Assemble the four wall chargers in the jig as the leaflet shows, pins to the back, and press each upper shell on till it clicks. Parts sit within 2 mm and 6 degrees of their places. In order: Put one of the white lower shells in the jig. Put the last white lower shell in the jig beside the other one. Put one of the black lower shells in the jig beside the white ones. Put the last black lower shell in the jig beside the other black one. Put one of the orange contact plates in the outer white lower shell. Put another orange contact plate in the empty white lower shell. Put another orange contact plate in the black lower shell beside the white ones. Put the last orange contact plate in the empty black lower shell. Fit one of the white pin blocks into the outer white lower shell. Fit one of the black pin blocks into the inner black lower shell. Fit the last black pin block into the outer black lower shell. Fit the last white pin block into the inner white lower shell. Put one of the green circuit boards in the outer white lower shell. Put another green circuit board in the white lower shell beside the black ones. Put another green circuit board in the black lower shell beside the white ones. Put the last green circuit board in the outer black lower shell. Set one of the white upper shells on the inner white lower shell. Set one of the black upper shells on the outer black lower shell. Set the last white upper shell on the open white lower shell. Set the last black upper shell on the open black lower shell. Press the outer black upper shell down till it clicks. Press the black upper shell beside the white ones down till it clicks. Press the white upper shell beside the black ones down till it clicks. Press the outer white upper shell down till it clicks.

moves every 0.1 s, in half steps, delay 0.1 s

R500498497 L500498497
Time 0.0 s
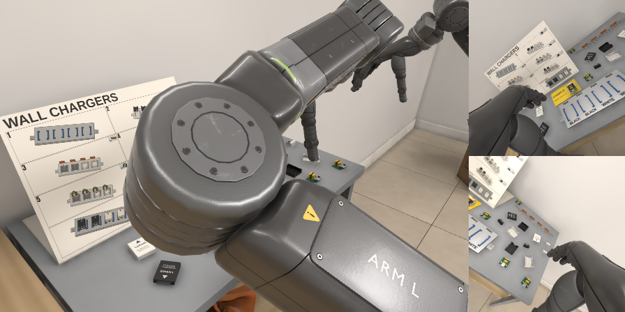C529 R587569453500600500424500565096t515488623i521606624m504606625r487607622l472604602e666569436 L518568379500600501576500435096t515512623i521394624m504394625r487393622l472396602e491536300

B502496505
B508485518
B517472535
B525460549
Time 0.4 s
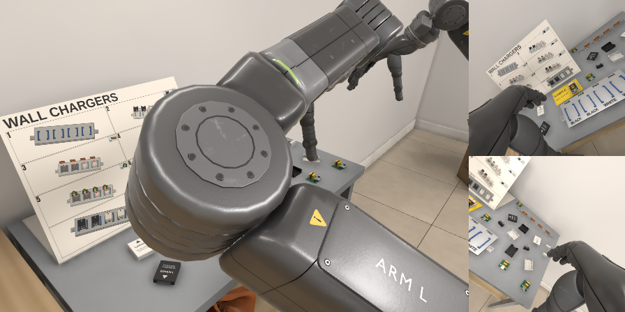C529 R583568455500600501422500563096t515488623i521606624m504606625r487607622l472604602e664569439 L517568379500600501578500438096t515512623i521394624m504394625r487393622l472396602e492536300

B530453557
B531451559
B529454556
B523463547
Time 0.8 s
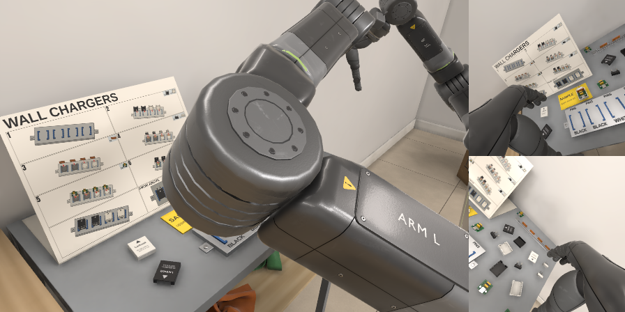C529 R560570477500600499412500548096t515488623i521606624m504606625r487607622l472604602e641569475 L509569390500600500588500453096t515512623i521394624m504394625r487393622l472396602e499536305

B515475532
B507489514
R505492489
hold
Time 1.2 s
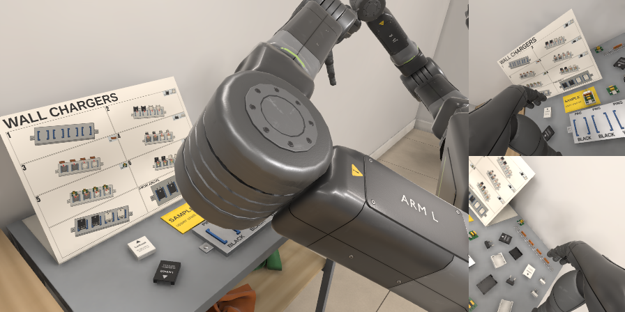C529 R552569480500600500409500542096t515488623i521606624m504606625r487607622l472604602e632569485 L505568390500600501591500458096t515512623i521394624m504394625r487393622l472396602e500536306

hold
hold
hold
hold
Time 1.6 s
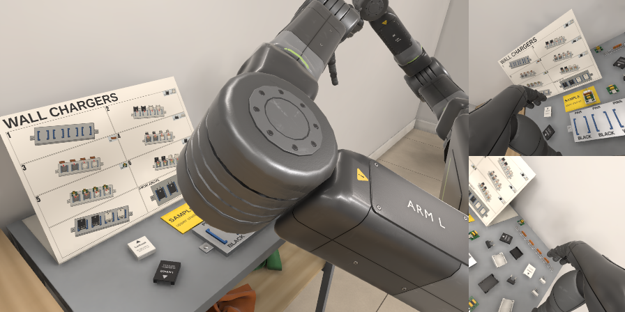C529 R552569480500600500410500543096t515488623i521606624m504606625r487607622l472604602e633569485 L506568391500600501591500458096t515512623i521394624m504394625r487393622l472396602e500535307

hold
hold
hold
hold
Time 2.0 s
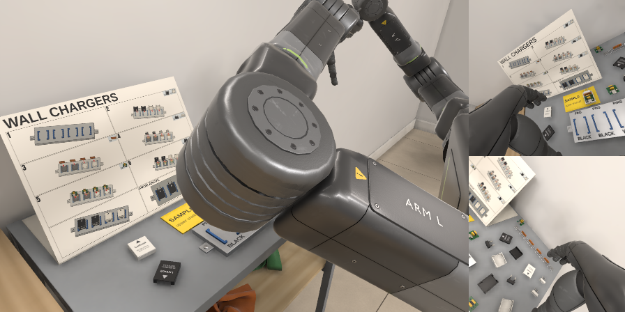C529 R552569480500600500410500543096t515488623i521606624m504606625r487607622l472604602e633569485 L506568390500600501591500458096t515512623i521394624m504394625r487393622l472396602e500536307

hold
Rr500499500
Ri501500500m501500500r500480501l501492504
Ri502500500m502500500r501448487l503463506
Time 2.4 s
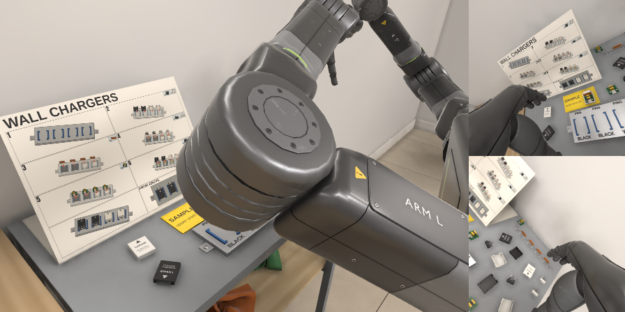C529 R552569480500600500410500543096t515488623i521606624m504606625r487601622l472603603e633569485 L505568391500600501591500458096t515512623i521394624m504394625r487393622l472396602e500536307

Ri502500500r502437457l507439486
Rr502458447l506447460
Rr502486461l505473456
Rr501499487l501496474
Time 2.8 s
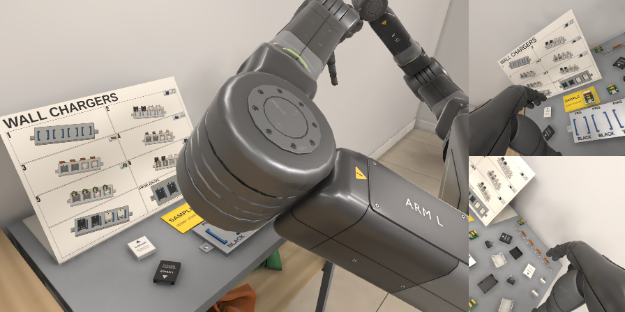C529 R552569480500600500410500543096t515488623i523606624m506606625r489540575l479539579e633569485 L506568391500600501591500458096t515512623i521394624m504394625r487393622l472396602e500536307

Rr500500498l500500491
R497496492498500501500t500502501i501494501m500497500r500500497l500501495 L498498494
R479494471484500509500t500508501i500489501m500492500r500501497 L480504482
R458492444465502520500t500511501i500486501m500488500 L457510467
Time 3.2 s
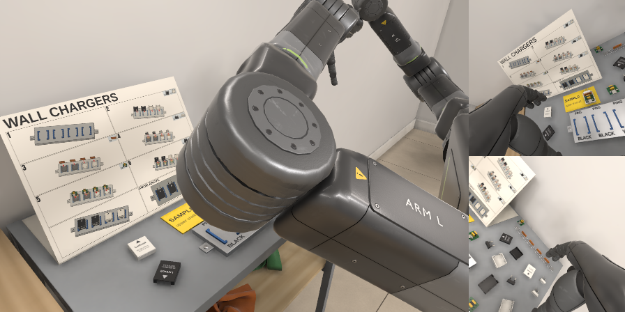C529 R551569479499600499410500543096t515489623i524602625m506605625r490540568l479539561e633569485 L505568390500600501591500458096t515512623i521394624m504394625r487393622l472396602e500536306

R436484410442506529500t500512501i500489500m500488500l500500499 L427520449
R427474390424508532500t500511500i500496500m500489500 L408526436
R428458377409510528500t500505500i500497500m500495500 L395528425
R437448380400510522500t500501500i501500500m501500500 L392528424e497542419
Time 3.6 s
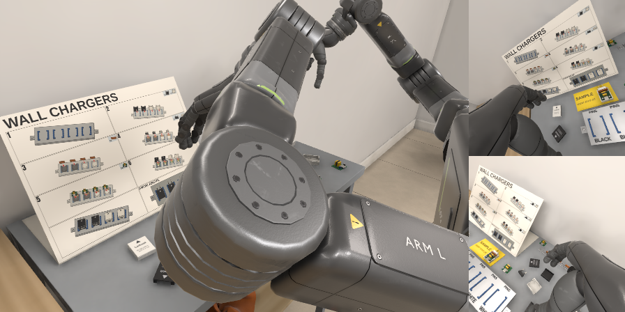C529 R538565461481590460411502546071t515504625i523589626m506590625r490540566l479539560e629570485 L490573380500600501591500458096t515512623i521394624m504394625r487393622l472396602e498542296

R449436389396512515500t500507500i500495500m500497500r500500499l500500499 L392528424
R456428404394514509500t500502500i500499500m500498500l501500500e484512502 L392530424
R462420419392514500500t500509500i499497500m500495500r500500499l500500499e484508502 L392530424
R467420433393512495500t500498500i500501500m501500500r500500501l501500500 L397528428
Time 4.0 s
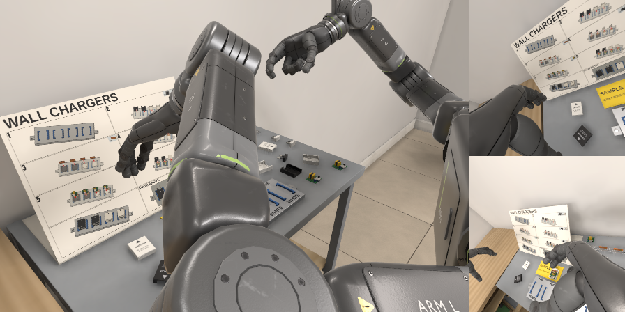C529 R528551439469543415414526544064t515508625i524587626m506588625r490540566l479539559e625573486 L469579366500600500591500458096t515512623i521394624m504394625r487393622l472396602e497551281

R471420452394510489500i500501500m500501500 L413524439
R472422468395508484500 L436516455
R474426487397506480500 L467506474
R473430497395506476500
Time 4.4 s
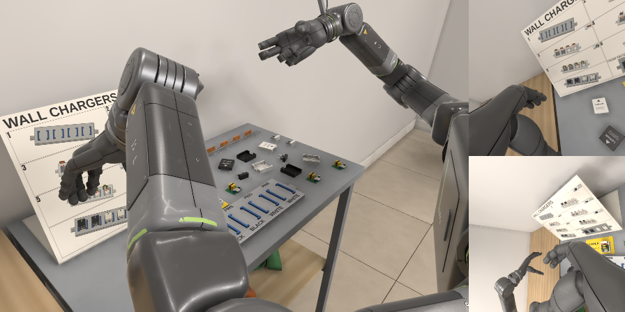C529 R521534430464481409420557520066t515506625i524587626m506588625r490540566l479539559e621575486 L453583355500600500591500458096t515512623i521394624m504394625r487393622l472396602e498557273

R471438511397506475500 L500498497
R471448521398504474500e492498499
R467458533399502471500
R465468540399502469500
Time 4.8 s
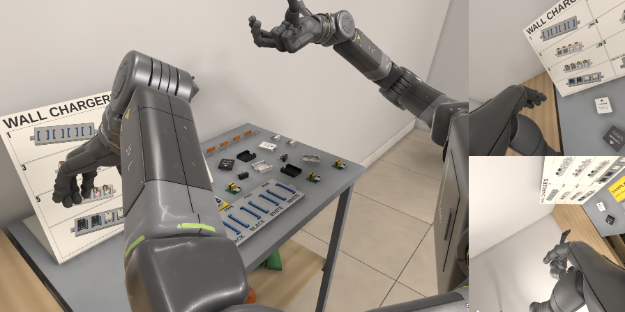C529 R515521434454434441431569477066t515506625i524587626m506588625r490540567l479539559e618576486 L452583355500600500591500458096t515512623i521394624m504394625r487393622l472396602e498558272

R462480547398500467500
R463490551399500469500
R463504555399502469500
R463516558399502469500
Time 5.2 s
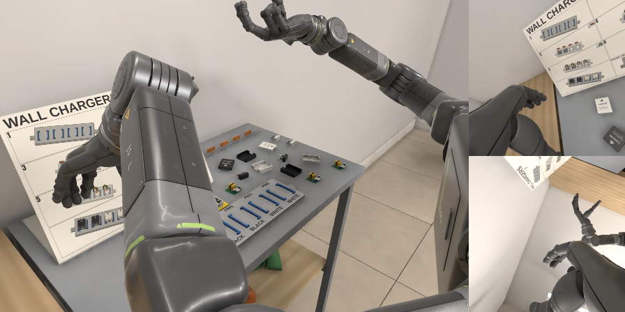C529 R506517445438422491445552435066t515506625i524587626m506588625r490540567l479539559e618574486 L452584355500600500591500458096t515512623i521394624m504394625r487393622l472396602e498557272

R464528560398502470500
R465542561399504469500
R466556559399506469500
R471566555399508471500
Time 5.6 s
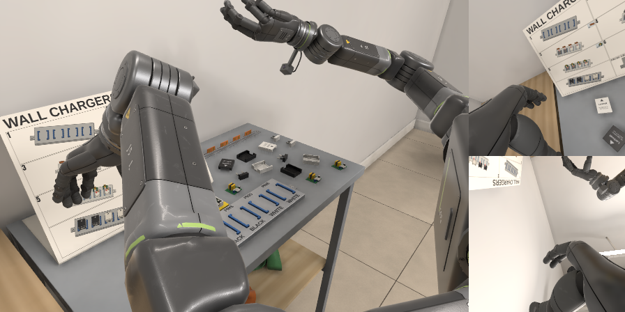C529 R498524459424448539450509414066t515506625i524587626m506588625r490540567l479539559e619565485 L453583355500600500591500458096t515512623i521394624m504394625r487393622l472396602e498557272

R474578550400512473500
R480584544400514473500
R486594539401518475500
R493602535401522475500
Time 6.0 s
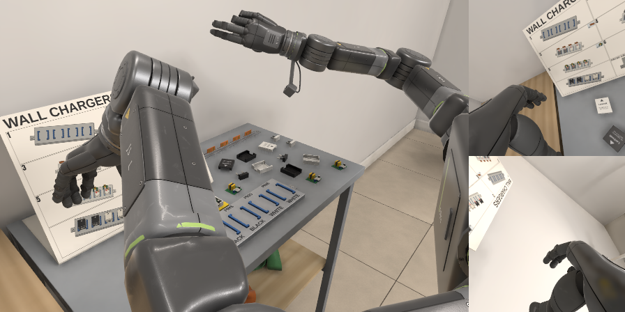C529 R493542470423499564441463428066t515506625i524587626m506588625r490540567l479539559e617563485 L452583355500600500591500458096t515512623i521394624m504394625r487393622l472396602e498557272

R501610529401528475500
R508614521403532473500
R519618513405538474500e483506500
R530620508408546474500e483506500
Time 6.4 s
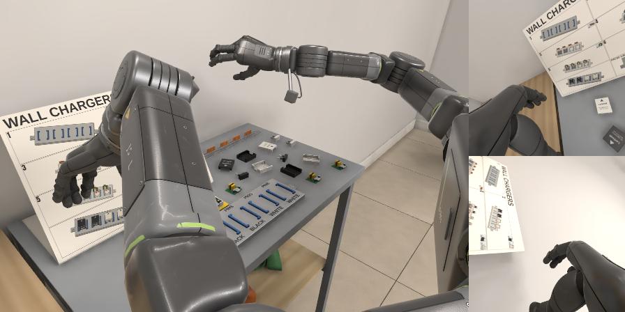C529 R494569476443560556421441482066t515506625i524587626m506588625r490540567l479539559e613565485 L452583355500600500591500458096t515512623i521394624m504394625r487393622l472396602e498557272

R542622500413554474500e480508499
R551618496419558472500e480512499
R564614489425564470500e479506498
R573610485431570468500
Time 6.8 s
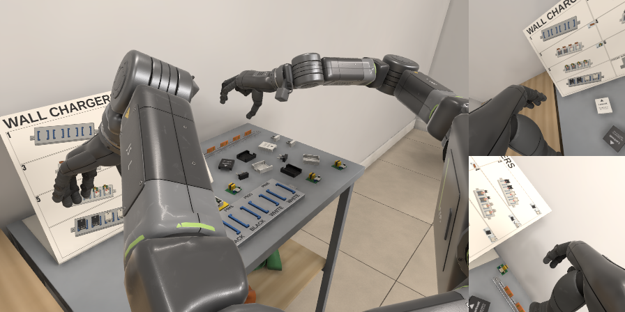C529 R503592475469590532416459535066t515506625i524587626m506588625r490540567l479539559e610567485 L452583355500600500591500458096t515512623i521394624m504394625r487393622l472396602e498557272

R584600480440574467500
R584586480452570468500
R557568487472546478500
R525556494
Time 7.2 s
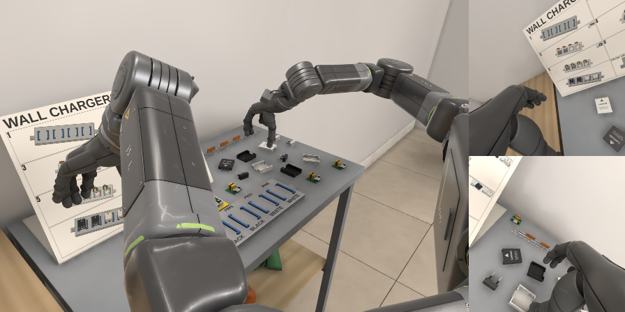C529 R520611470498600502440497580066t515506625i524587626m506588625r490540567l479539559e607569485 L452583355500600500591500458096t515512623i521394624m504394625r487393622l472396602e498557272

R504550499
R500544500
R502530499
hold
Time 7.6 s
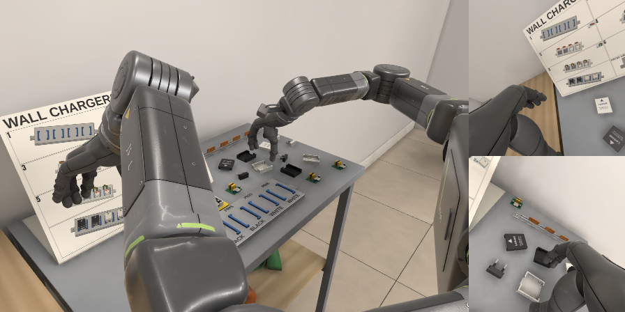C529 R521622470500600500443500582066t515506625i524587626m506588625r490540567l479539559e607574485 L452583355500600500591500458096t515512623i521394624m504394625r487393622l472396602e498557272

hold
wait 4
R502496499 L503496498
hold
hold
